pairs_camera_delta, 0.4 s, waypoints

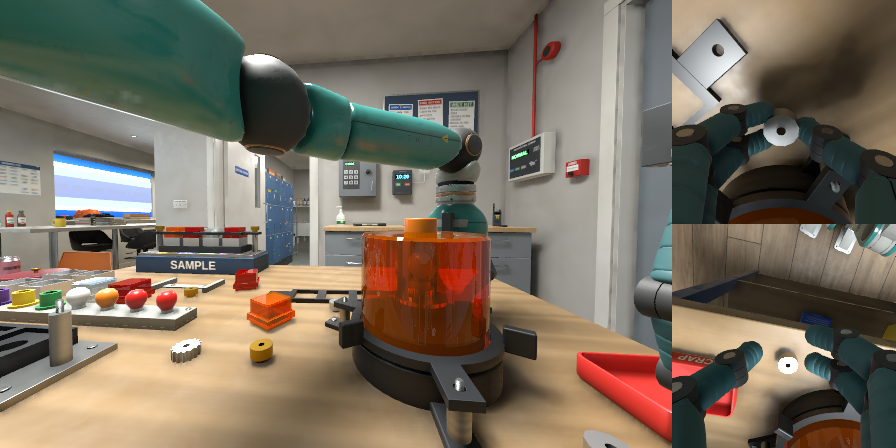R 185 71 83, 2 100 2, -99 2 -15, 31, tips 0 -25 146, 12 23 146, -12 23 146. L 197 114 372, 0 100 2, 72 1 -70, 15, tips 0 17 145, 12 -15 146, -12 -15 146. Base. Camera 163, 0 -100 -3

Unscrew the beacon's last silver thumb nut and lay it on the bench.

R: position x=+0 y=+0 z=+0 grip=+1 thumb thumb_x=+0 thumb_y=+0 thumb_z=+0 middle middle_x=+0 middle_y=+0 middle_z=+0 | L: position x=+0 y=+23 z=+1 rotation rx=+0.2 ry=+0.2 rz=-0.2 grip=-14 thumb thumb_x=+0 thumb_y=-12 thumb_z=-5 index index_x=+0 index_y=+10 index_z=-4 middle middle_x=+0 middle_y=+7 middle_z=-2 | base forward=-1 left=+0 turn_left=+0.0
